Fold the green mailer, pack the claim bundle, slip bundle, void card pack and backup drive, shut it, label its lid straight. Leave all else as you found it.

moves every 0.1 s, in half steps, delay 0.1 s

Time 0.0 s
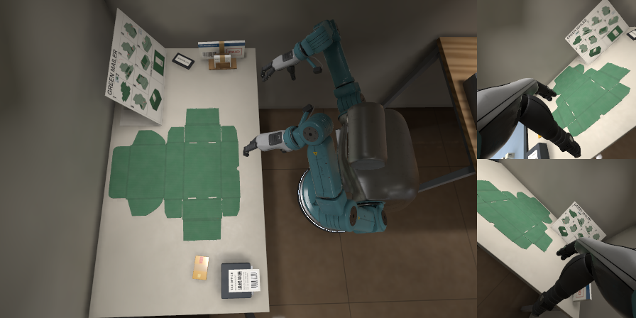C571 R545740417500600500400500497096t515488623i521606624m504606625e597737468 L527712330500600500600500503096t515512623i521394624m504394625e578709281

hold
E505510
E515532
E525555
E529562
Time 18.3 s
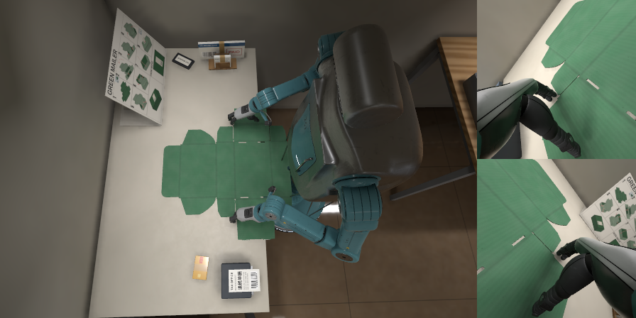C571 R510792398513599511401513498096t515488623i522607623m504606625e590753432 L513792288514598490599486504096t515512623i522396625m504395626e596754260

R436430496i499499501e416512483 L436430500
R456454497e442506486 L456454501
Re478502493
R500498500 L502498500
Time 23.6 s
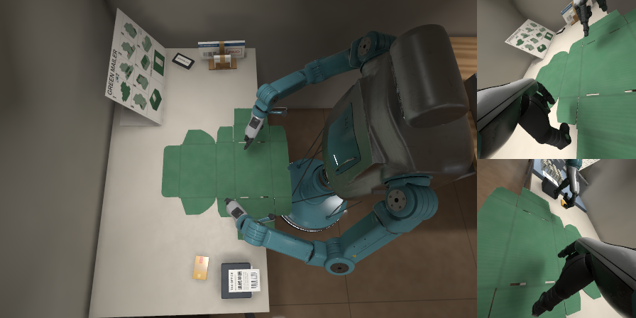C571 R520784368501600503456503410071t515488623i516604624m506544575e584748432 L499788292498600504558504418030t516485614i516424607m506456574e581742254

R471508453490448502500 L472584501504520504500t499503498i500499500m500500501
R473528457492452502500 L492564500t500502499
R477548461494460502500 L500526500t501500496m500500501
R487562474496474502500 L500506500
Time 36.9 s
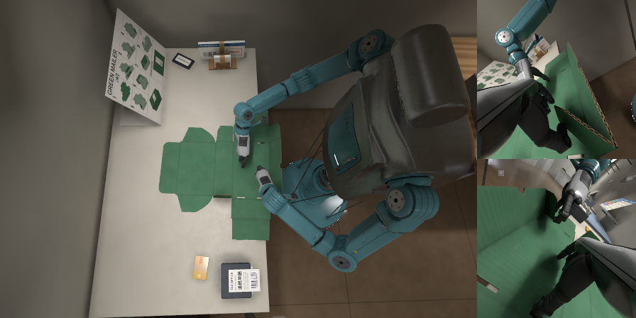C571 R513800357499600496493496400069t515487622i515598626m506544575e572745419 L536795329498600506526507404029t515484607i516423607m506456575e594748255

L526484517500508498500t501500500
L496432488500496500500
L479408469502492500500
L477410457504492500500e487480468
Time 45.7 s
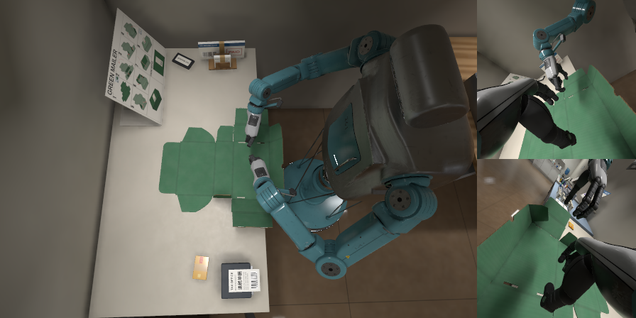C571 R526776376497600494458493410031t516515608i516579610m506544575e588746440 L521761328498600508529508405069t515494624i521411625m504410625e576738252

R581486556498550500500t500509499i501490497m500500497e617502551 L469558541486498496500
R595514535500550500500t500501500i500499500m500499500e631506527 L481580536
R604532517500546500500t500504498i500497498m500500498e642508504 L491594528
R604540507500542500500t500496499i500505499m500500501e646504484 L495596522
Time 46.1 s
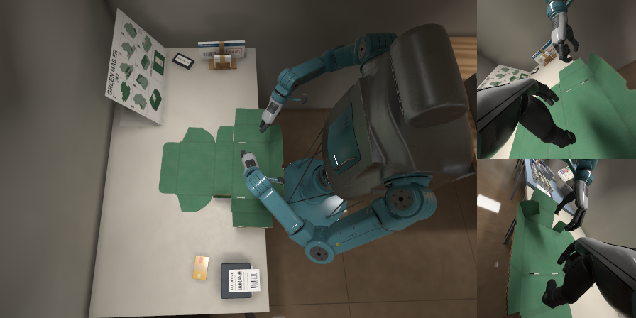C571 R543778382495600495432493427025t516519608i516574609m506543573e616747446 L517776334500600503529503404072t515497624i521410625m504409625e574740262

R576532504500530500500m500500501 L498590518500500502500
R534516503 L498586512
R506504500i500501499 L498580506
R498502500500500498500 L498570502
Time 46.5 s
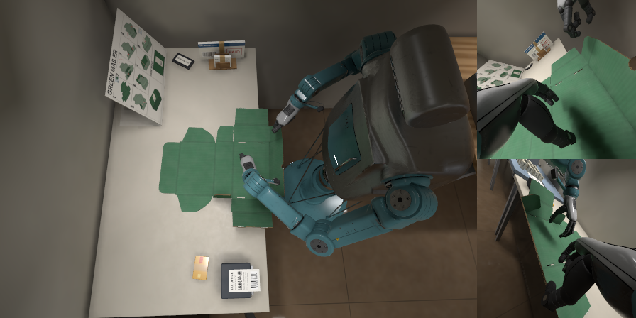C571 R553782383494600495423492437029t516516607i516578608m506543574e630747444 L517794337500600503529503404072t515497624i521410625m504409625e577744267

R500500500 L500556500
L502542498
L504536496
Lt499497501
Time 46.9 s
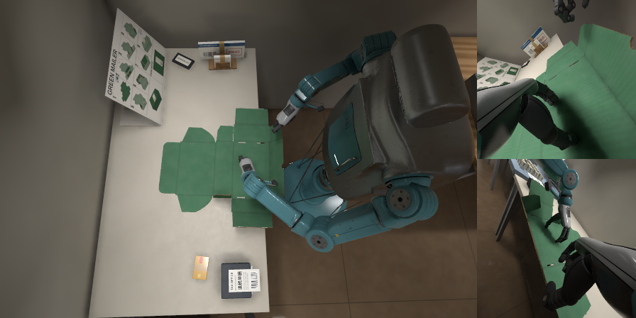C571 R553782383495600495423493437029t516516607i516578607m506543574e630747444 L516800338499600502530502404076t516501624i521410625m504409625e576745270

Lt499496501
Lt498495501
Lt498494501
Lt498493501
R496500498 Lt498492501
R494500498 Lm500499501
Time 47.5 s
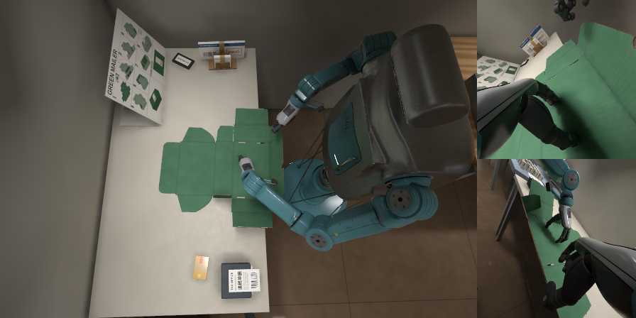C571 R553782383495600495423493437029t516516607i516578607m506543574e630747444 L516800338499600501530501405076t516501624i521410625m504409625e576745270

Lt497491501
R494502500 Lt497490501
Lt497490501m499500501
Lt497489501
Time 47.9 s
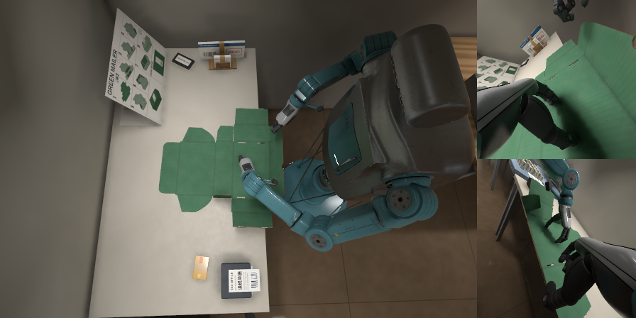C571 R553782383495600495423493437029t516516607i516578607m506543574e629747444 L516800338499600501530501405076t516500624i521410625m504409625e576745270

R498506498
R498536498 Lt497488500
R494566500
R474564499500496500500 L504534492t497487500
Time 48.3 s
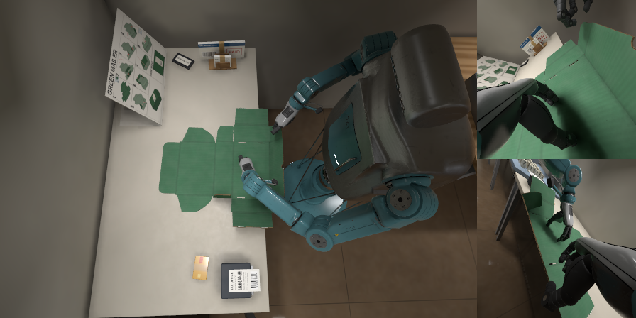C571 R553789383495600495423493437029t516516607i516578607m506543574e631747443 L516800338499600501530502405075t516500624i521410625m504408625e576745270

R452544499500490500500
R438512498500482500500 Lm500501501
R432486498500476500500 Lt496486501
R430480488500476500500
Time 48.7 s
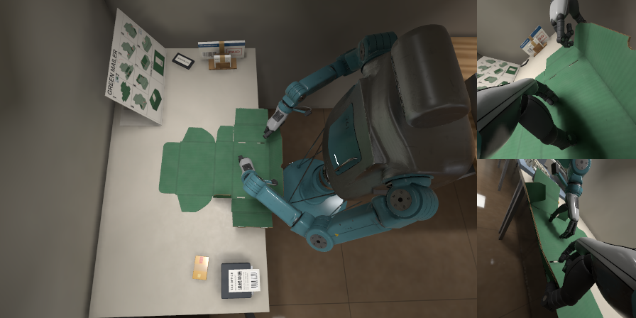C571 R541793382495600495431493428030t516516607i516578607m506543574e617748445 L516800338499600501530502405075t516499624i521410625m504408625e576745270

R431486472500478500500 Lm500502501
R445492453500476500500t499500499 Lt496485501
R464496439500474500500
R486500430500470500500 Lt496484501
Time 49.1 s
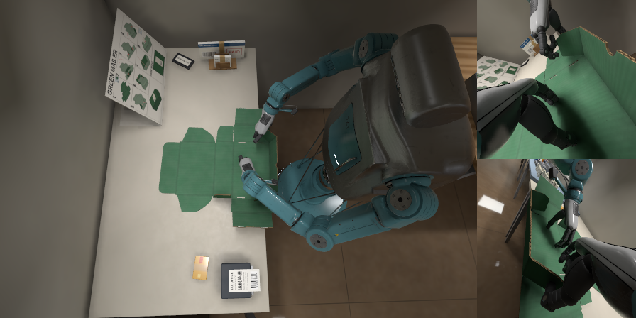C571 R530791371496600494447493415029t516516607i516578607m506543574e600749440 L516800338499600501530502405075t516499624i521410625m504409625e576745270

R504504426500468500500
R518510428500470498500 Lt496483500m500502501
R530518435500472498500e487512464 Lt498492500i500502500m500502500
R540528443498476500500 Lt499491501i500505501m500503500
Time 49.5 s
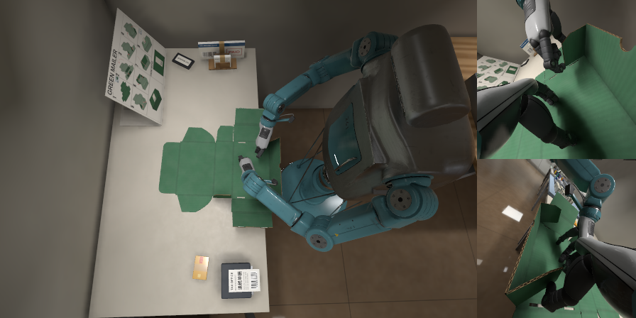C571 R534793358498600494465494407029t515516607i516578607m506543574e593751433 L516800338499600501530502405075t516499624i521410625m504409625e576745270

R541526457498482500500 Lt499490501
R516480486500494500500 Lt499491501i500502500
R488428512500506500500 Lt499491501
R467406527500510500500
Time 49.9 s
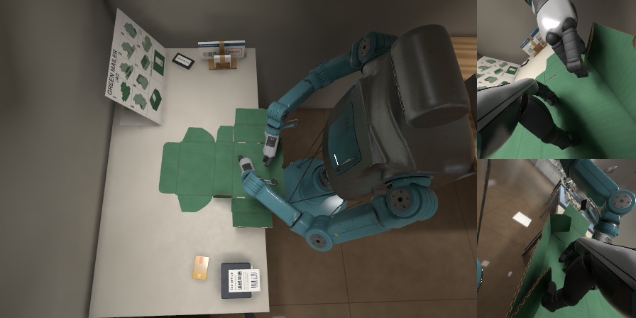C571 R538785355497600493469493405029t515516607i516578607m506543574e593751432 L516800338499600501530502405074t516501624i521413626m504410625e576745270

R459410533500510498500t501500500
R441434544500512498500 Lt499492500i501500500m500501500
R421462554500516498500 Lt499493500i500499500
R410480560500518498500 Lt499494500
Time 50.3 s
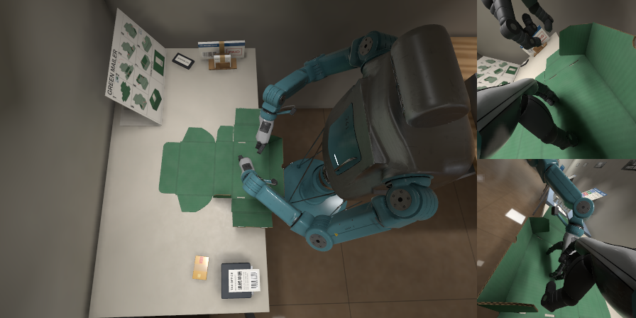C571 R524773365497600494460493409029t516516607i516578607m506543574e585747436 L516800338499600501530502405074t517500624i521412625m505410625e576745270

R408490562500518500500 Li500498500m499500500
R410504564500514500500 Lt498495501
R414520568500510500500e476484501
R420536568
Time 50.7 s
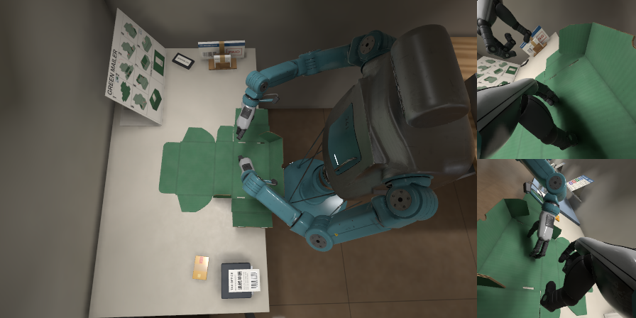C571 R508773378497600493452493413029t516516607i516578607m506543574e578742438 L516800338499600501530501405074t517500624i521412625m504410625e576745270

R428550564 Lt498496501i500498500
R436566558
R449580549
R467596531
